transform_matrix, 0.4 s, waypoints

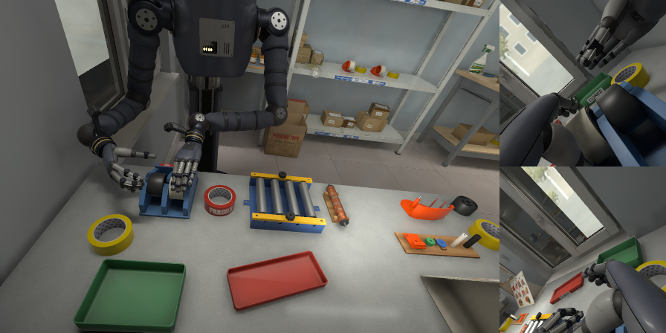R 464 -259 172, 29 94 -16, 96 -29 0, 94, tips 15 -7 124, 21 101 125, 4 102 125, -12 102 122, -28 101 104. L 450 -164 85, 45 -13 -88, -80 37 -47, 96, tips 15 12 123, 21 -106 124, 4 -106 125, -13 -107 122, -28 -104 102. Base. Camera 1033 -193 628, -72 32 -62, 30 94 14
right matrix: 0.044 0.957 0.288 0.464 0.150 -0.291 0.945 -0.259 0.988 0.001 -0.157 0.172; gripper: 0.094; thumb: 0.015 -0.007 0.124; index: 0.021 0.101 0.125; middle: 0.004 0.102 0.125; ring: -0.012 0.102 0.122; little: -0.028 0.101 0.104
left matrix: -0.387 -0.803 0.453 0.450 -0.920 0.368 -0.134 -0.164 -0.059 -0.469 -0.881 0.085; gripper: 0.096; thumb: 0.015 0.012 0.123; index: 0.021 -0.106 0.124; middle: 0.004 -0.106 0.125; ring: -0.013 -0.107 0.122; little: -0.028 -0.104 0.102
base: 0.000 0.000 0.000

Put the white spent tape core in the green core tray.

right matrix: 0.044 0.957 0.287 0.464 0.150 -0.291 0.945 -0.259 0.988 0.002 -0.156 0.172; thumb: 0.015 -0.008 0.125; ring: -0.013 0.102 0.122
left matrix: -0.388 -0.802 0.454 0.453 -0.920 0.368 -0.136 -0.165 -0.058 -0.470 -0.881 0.078; thumb: 0.015 0.008 0.124; index: 0.021 -0.102 0.125; middle: 0.004 -0.102 0.125; ring: -0.013 -0.103 0.122; little: -0.028 -0.101 0.104
